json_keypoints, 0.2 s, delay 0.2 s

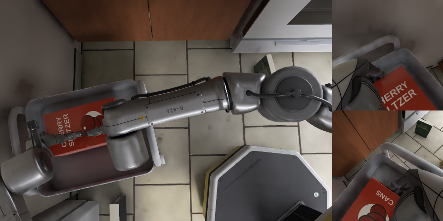R 665 284 712, 53 55 -65, -8 -73 -68, 104, tips 9 -10 133, 25 114 134, 6 114 135, -11 112 131. L 724 404 702, 4 -54 -84, -52 -73 44, 104, tips 9 10 133, 25 -115 134, 6 -115 135, -11 -113 131. Camera 506 192 1480, 10 -8 -99, -63 -78 0
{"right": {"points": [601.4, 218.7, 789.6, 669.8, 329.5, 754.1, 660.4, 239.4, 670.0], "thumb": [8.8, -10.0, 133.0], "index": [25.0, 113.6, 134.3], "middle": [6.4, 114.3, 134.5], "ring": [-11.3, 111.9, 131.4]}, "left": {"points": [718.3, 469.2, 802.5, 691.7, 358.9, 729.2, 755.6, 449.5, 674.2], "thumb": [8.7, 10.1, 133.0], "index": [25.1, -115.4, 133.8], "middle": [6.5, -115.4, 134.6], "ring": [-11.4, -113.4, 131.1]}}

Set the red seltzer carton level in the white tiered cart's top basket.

{"right": {"points": [602.9, 225.8, 780.4, 670.0, 334.6, 747.7, 665.4, 258.7, 669.0], "thumb": [8.8, -9.9, 133.1], "index": [26.0, 101.6, 137.3], "middle": [6.0, 81.0, 134.6], "ring": [-11.3, 95.9, 134.4]}, "left": {"points": [717.1, 457.2, 794.4, 690.2, 349.1, 722.4, 750.5, 428.7, 669.2], "thumb": [8.8, 9.9, 133.1], "index": [24.6, -84.3, 139.4], "middle": [6.5, -80.3, 134.0], "ring": [-11.3, -100.7, 133.3]}}
